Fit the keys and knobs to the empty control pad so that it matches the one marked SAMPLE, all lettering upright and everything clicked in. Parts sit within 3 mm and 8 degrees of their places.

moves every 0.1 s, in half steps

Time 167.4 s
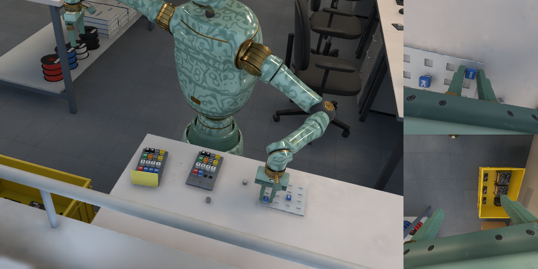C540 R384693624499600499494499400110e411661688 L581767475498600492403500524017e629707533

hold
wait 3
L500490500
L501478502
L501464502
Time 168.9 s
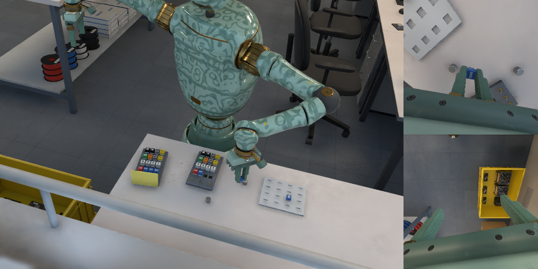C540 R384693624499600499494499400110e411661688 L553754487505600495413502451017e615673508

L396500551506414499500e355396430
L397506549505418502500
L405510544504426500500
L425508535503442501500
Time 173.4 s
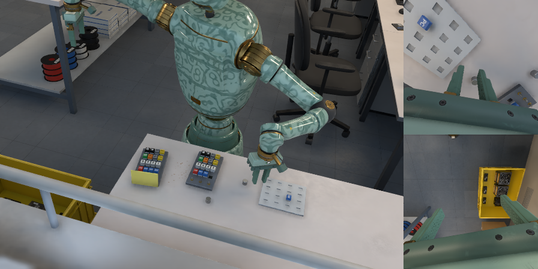C540 R384693624499600499494499400110e411661688 L578755485498600496403497477027e629706533

L623514461498568501500
L615514463497562499500
L594512471497550499500
L567510481499536498500
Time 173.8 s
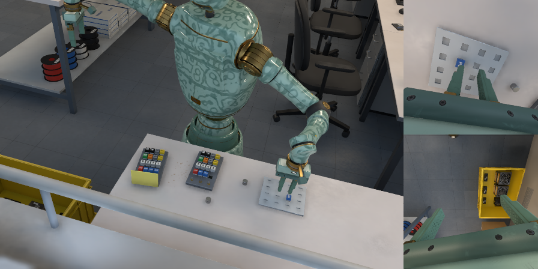C540 R384693624499600499494499400110e411661688 L600759479495600499402495518027e630715544

L539506487499520498500
hold
hold
hold
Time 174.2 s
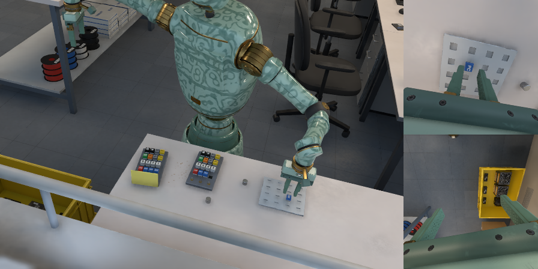C540 R384693624499600499494499400110e411661688 L603759478495600499403496524027e629716545

L504512503
L505526504e488524511
L504530503
L502526499
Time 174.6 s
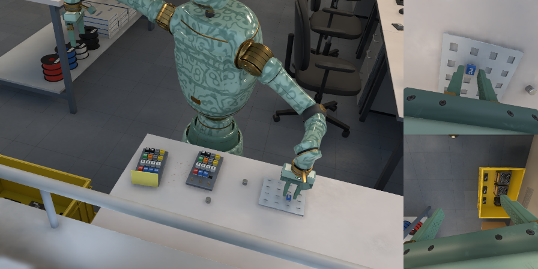C540 R384693624499600499494499400110e411661688 L603764479496600499403496524027e627719546

L500520500
L500512500
L502506499
L500502500
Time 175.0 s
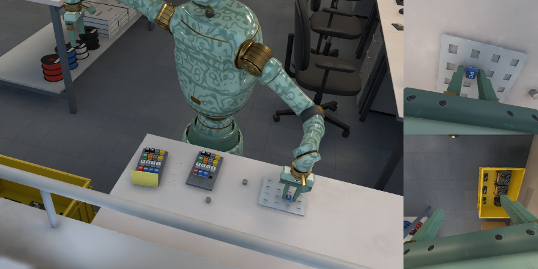C540 R384693624499600499494499400110e411661688 L603767479496600499403496524027e626721546

hold
L500498500498500501473
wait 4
L501500502
hold
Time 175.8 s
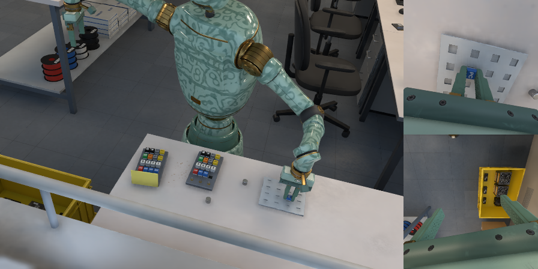C540 R384693624499600499494499400110e411661688 L603767479495600499403496524017e626722547

hold
L501488502
L499476503
L499464503
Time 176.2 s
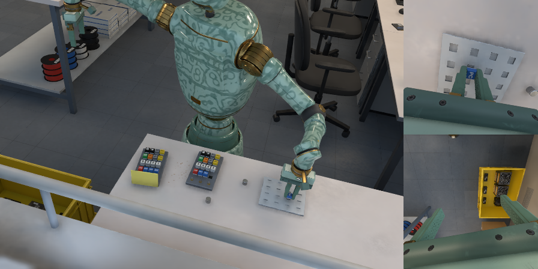C540 R384693624499600499494499400110e411661688 L603764479496600498403496523017e627720547

L495460503502498499500
L471468509502484499500
L440480520502466499500
L411484529504446500500e509470475
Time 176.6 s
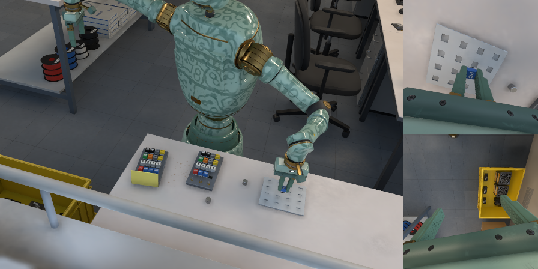C540 R384693624499600499494499400110e411661688 L594758481497600498400497506017e630714544

L393482534504434500500e502460455
L385484537503430498500e494450437
L384488538503430498500
L384492538503430498500
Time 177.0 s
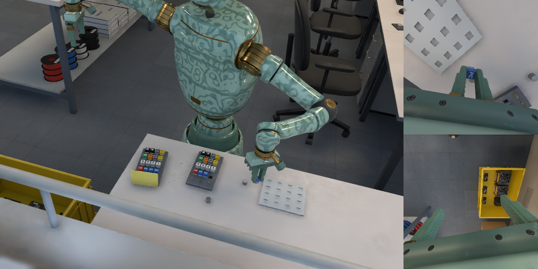C540 R384693624499600499494499400110e411661688 L572755487500600497408499462017e629703531

L389494535502430499500
L413498528502440499500
L437500519502452499500e426342413
L446500514500460500500
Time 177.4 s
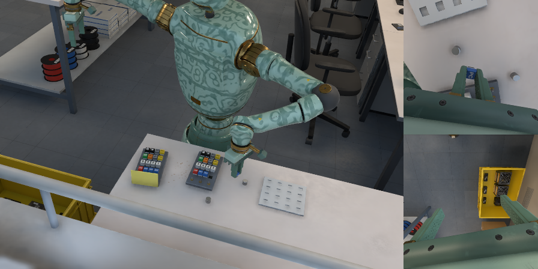C540 R384693624499600499494499400110e411661688 L550754493503600497435500424017e616674509

L438504516500460500500
L419504520500454500500
L410506523500448500500e364442457
L425506521501456502500e390462475
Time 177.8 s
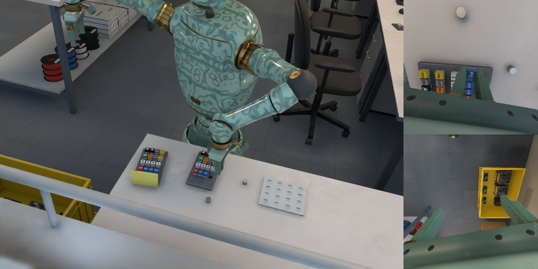C540 R384693624499600499494499400110e411661688 L533756497505600498464500407017e590655498

L450504514501472502500e431484488
L475502505501486502500e472494495
hold
hold
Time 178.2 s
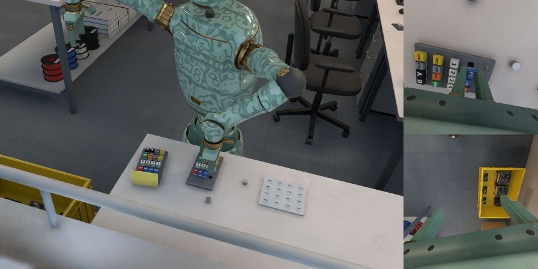C540 R384693624499600499494499400110e411661688 L528756498504600499473500404017e580653496

hold
L500508500494500501500
L500518500490500503500
L501522502493500504500
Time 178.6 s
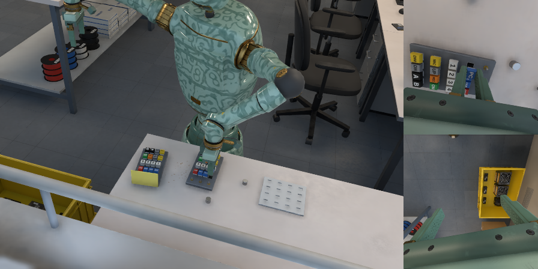C540 R384693624499600499494499400110e411661688 L528759498502600495473496404017e579654496

L501522502
L500518500
L500516500
L500516500
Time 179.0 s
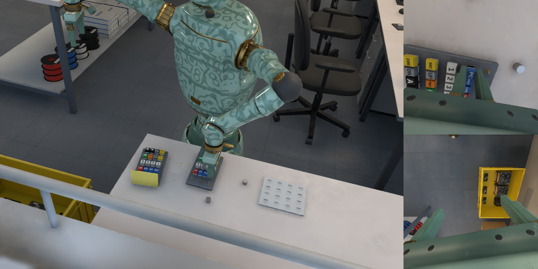C540 R384693624499600499494499400110e411661688 L528763498502600494473495404017e578656495

L503516501
L503514501
L505516502
L505518502
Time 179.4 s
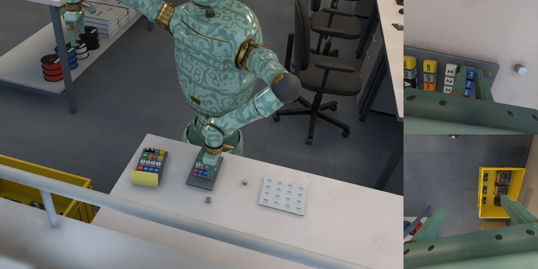C540 R384693624499600499494499400110e411661688 L528765498501600493473494404017e577657495

hold
hold
L503508501
L501500502502500499510
L500498500
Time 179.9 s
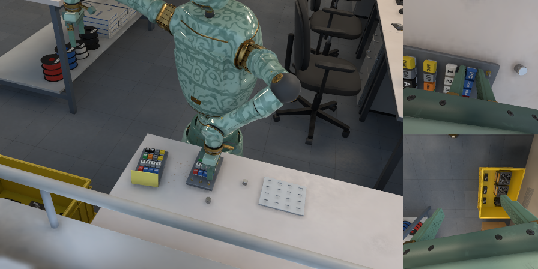C540 R384693624499600499494499400110e411661688 L528765498502600494473495404021e577657495

hold
L501490502
L501482502
L500472500
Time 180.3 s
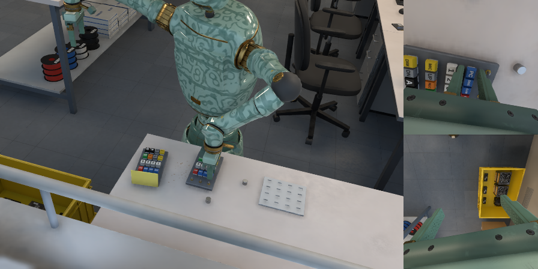C540 R384693624499600499494499400110e411661688 L528763498502600494473495404027e578656495

L497466495500500500504
L488458470e511482508
L474452441e503486505
L461446410503500501500
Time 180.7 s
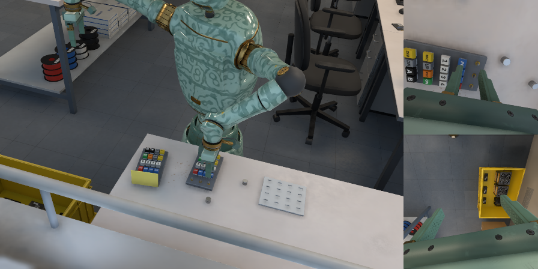C540 R384693624499600499494499400110e411661688 L526754492502600495473495404031e580652497

L450442390
L446450383503500501500
L446464383504500503500
L449484389
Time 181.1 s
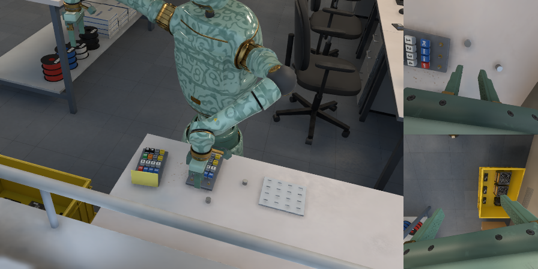C540 R384693624499600499494499400110e411661688 L515744468501600499473499404031e571652496

L455500399
L464508424498500501500
L476508449499500503500
L491506475
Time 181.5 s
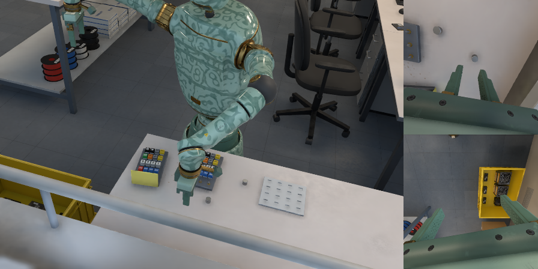C540 R384693624499600499494499400110e411661688 L508744451501600500473501404031e558660494

hold
L502500499
hold
L500502500
